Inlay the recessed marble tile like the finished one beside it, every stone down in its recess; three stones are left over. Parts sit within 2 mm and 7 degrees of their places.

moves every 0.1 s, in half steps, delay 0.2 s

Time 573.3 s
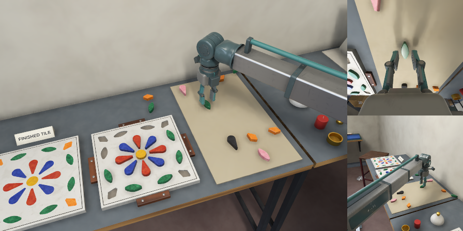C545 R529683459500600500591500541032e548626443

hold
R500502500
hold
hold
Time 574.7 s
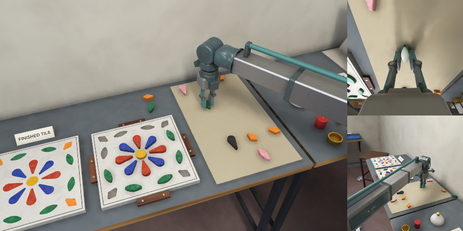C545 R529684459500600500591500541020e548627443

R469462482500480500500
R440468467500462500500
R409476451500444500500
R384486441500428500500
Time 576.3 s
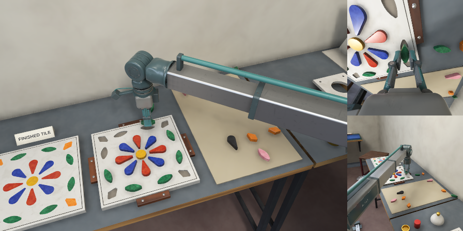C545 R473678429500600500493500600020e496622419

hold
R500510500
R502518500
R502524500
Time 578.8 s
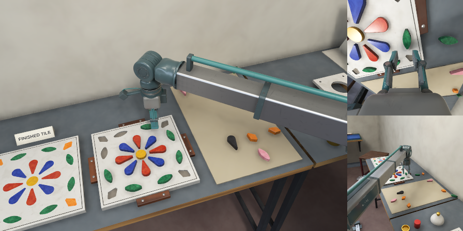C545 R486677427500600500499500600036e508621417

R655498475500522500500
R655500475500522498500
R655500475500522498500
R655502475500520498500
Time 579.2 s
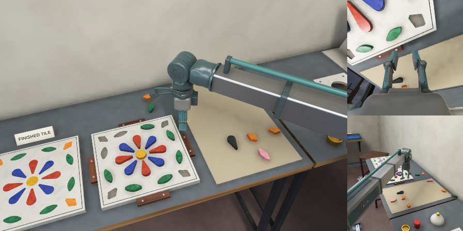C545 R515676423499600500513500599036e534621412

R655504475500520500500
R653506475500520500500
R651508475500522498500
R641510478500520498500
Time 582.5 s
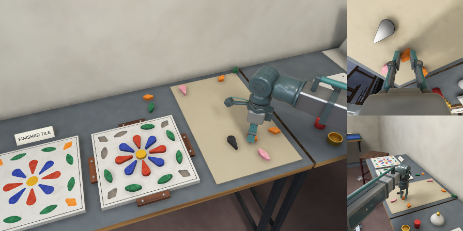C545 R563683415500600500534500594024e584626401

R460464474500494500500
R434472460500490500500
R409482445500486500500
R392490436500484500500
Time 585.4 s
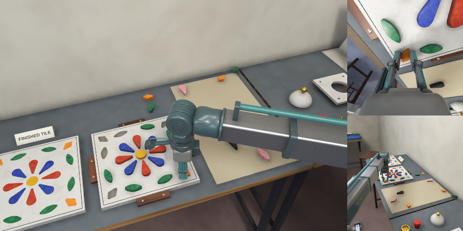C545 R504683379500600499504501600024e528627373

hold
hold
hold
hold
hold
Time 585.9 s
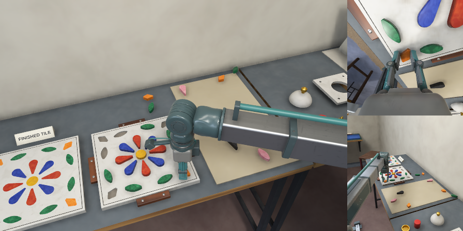C545 R504683379500600499504501600035e528627374

R500498500
R500488500502500500500
R502476500
R508470504
R519470511500498500500
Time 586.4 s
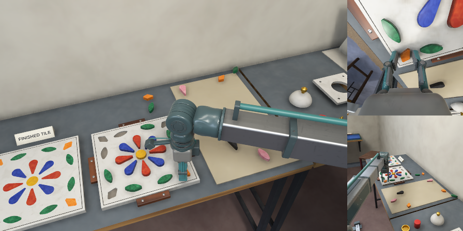C545 R504682379500600499504501600036e528625374

R546476525500496500500
R574480540500494500500
R605486556500492500500
R626492565500490500500
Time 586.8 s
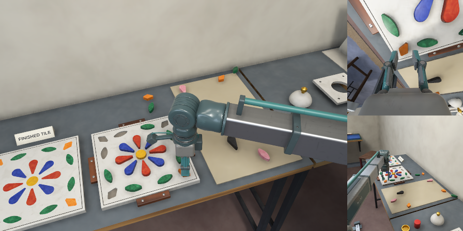C545 R508678382500600499502501600036e534622376

R636498570500488500500
R638500572502488500500
R636500572502488500500
R636500572502490500500
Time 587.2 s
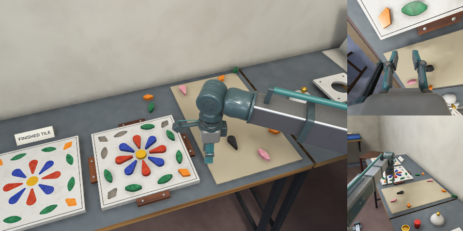C545 R530676393500600499496501600036e556621385

R636502572500490498500
R638502572500490498500
R638506572500488498500
R636508572502488500500
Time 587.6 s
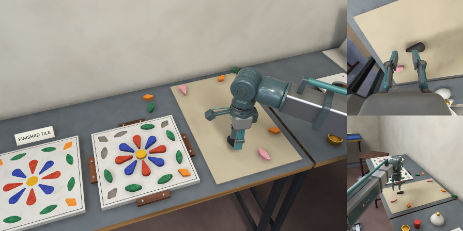C545 R556676407500600499489501599036e578621395

R626510567502490500500
R610512558502492500500
R579512541502494498500
R548510525
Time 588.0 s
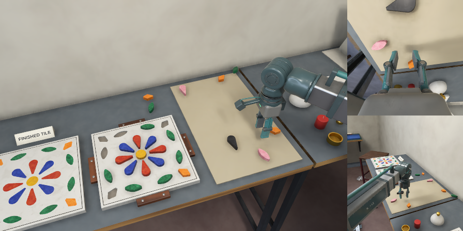C545 R576678418499600499483500599036e597623403

R521506513
hold
R502502500500498500500
hold
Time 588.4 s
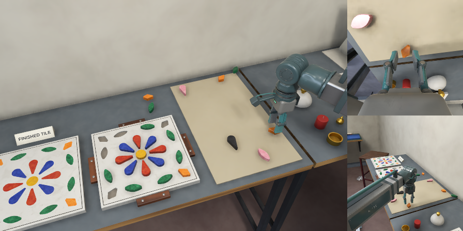C545 R584679422500600500481500598036e602624405

hold
hold
R500512500500502500500
R500524502500504500500
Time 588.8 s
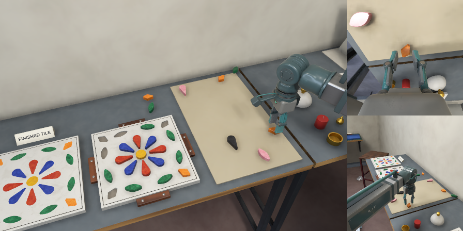C545 R584679422500600500480500598036e603624405

R500530502
R500526500
R500518500
hold
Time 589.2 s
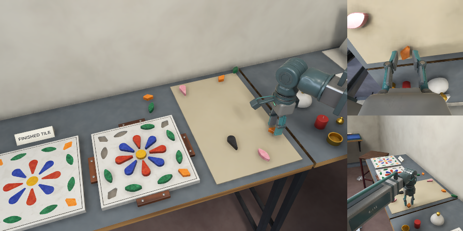C545 R584684422500600500482500598036e603627405

hold
hold
R500498500500500500478
hold
hold
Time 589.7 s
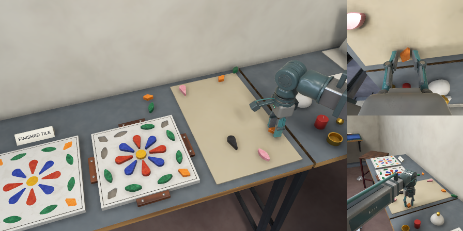C545 R584685422500600500482500598036e603628405

hold
hold
hold
R500498500
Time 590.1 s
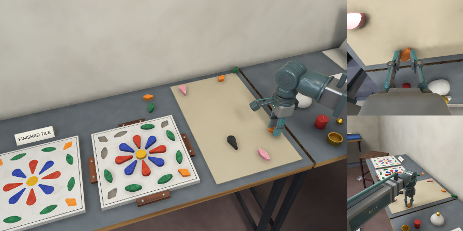C545 R584685422500600500482500598024e603628405

R500484500
R498470500
R492460500500496500500
R480460501500492500500
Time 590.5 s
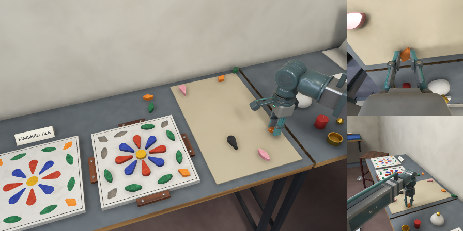C545 R584683422500600500482500598024e603626405

R452464505500480500500
R422472509500468500500
R391482512500456500500
R371490516500448500500
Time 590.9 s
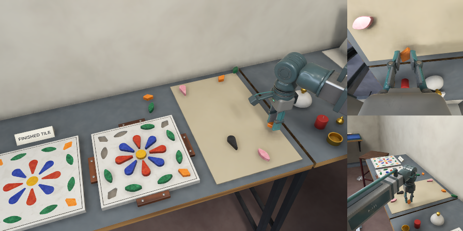C545 R580677423500600500475500597024e596621406

R361494516500444500500
R357498516500442500500
R357498514500442502500
R357500516500442502500
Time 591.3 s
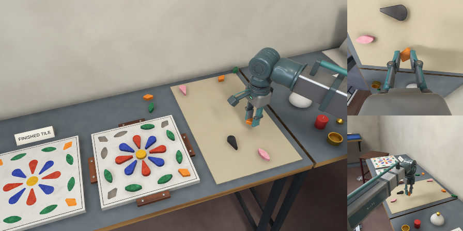C545 R558675425500600500447500585024e575620411

R357500516500442502500
R357500516500442500500
R357502516500442500500
R357504514500442500500
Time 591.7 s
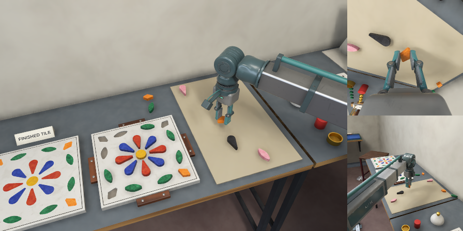C545 R530675428500600500419500558024e551619415

R357506516500442502500
R359510514500444502500
R371512514500448502500
R387514513500454500500
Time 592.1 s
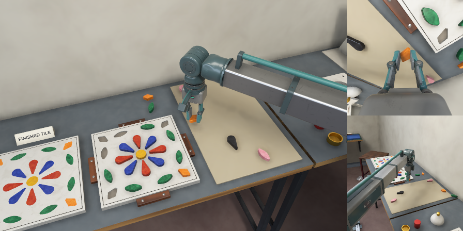C545 R505675431500600500404500527024e527620418

R418514509500466500500
R450512507500480500500
R478508503
hold
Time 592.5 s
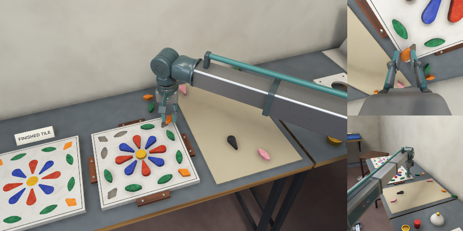C545 R490678432500600500400500506024e511622421

hold
hold
R500510500498498500500
R500520500
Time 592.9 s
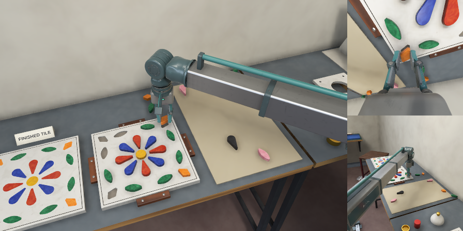C545 R489678432500600500400500504024e511623421

R500524500
R500522500
R500516500
R500514500
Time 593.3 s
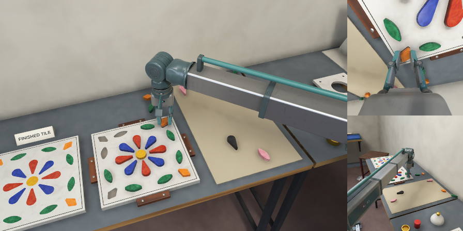C545 R488682432500600499400500503024e511625421

hold
hold
hold
R500502500500500500510
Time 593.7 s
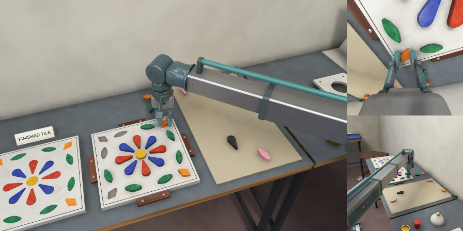C545 R488683432500600499400500503024e511627421

R500502500500500500508
hold
hold
R500492500
R500480500
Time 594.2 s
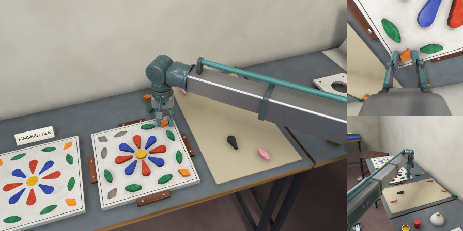C545 R488684432500600499400500503032e511627421

R498470502
R496468508
R487474525500502500500
R475480548500506500500
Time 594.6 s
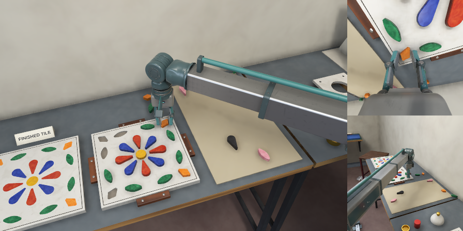C545 R488680432500600499400500503032e510623422

R460488572500508500500
R449496591500510500500
R448504597500510500500
R449508591502508500500
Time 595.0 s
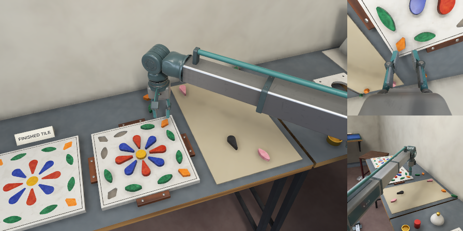C545 R484677441500600499400500507032e504621431

R460512574502506500500
R473512550502504500500
R486510527
hold
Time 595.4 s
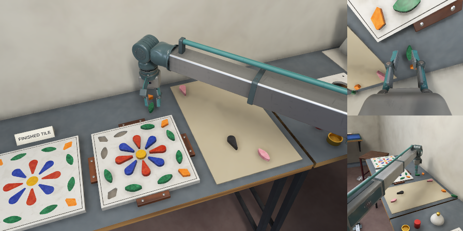C545 R476678456500600500401500511032e496623444

hold
hold
R500518500
R500532500
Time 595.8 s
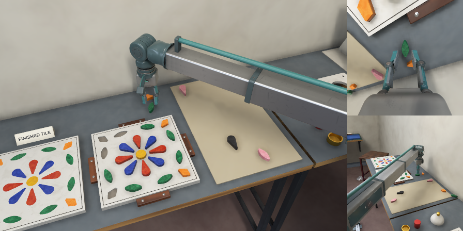C545 R474679458500600500401500512032e496623445

R500540500
R500534500
R500520500
hold
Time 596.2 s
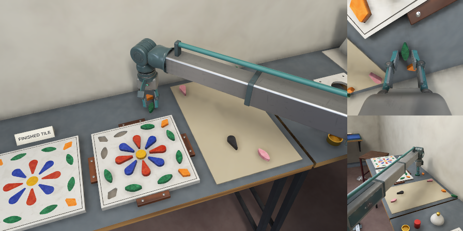C545 R474685458500600500401500512032e496628445

hold
hold
R500500500500500500481
hold
hold
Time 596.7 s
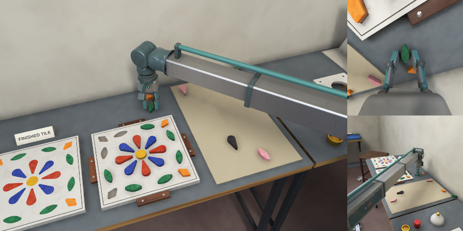C545 R474686458500600500401500512031e496629445

hold
hold
hold
R500498500
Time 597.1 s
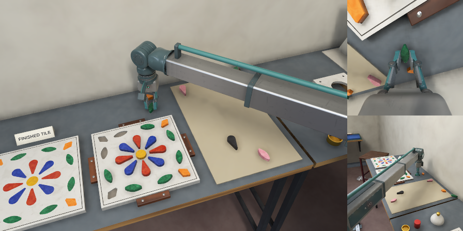C545 R474686458500600500401500512020e496629445

R500482500500500500490
R500464498
R496452494500504500500
R489450485500512500500
R474458463500528500500
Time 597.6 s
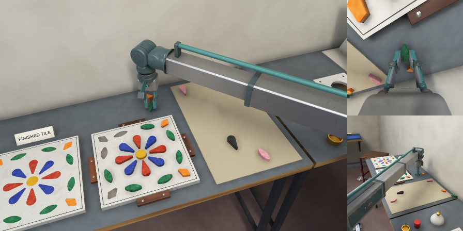C545 R474683458500600500401500512020e496625445

R458468438500544500500
R441480413500562500500
R430490400500572500500
R424500392498578500500
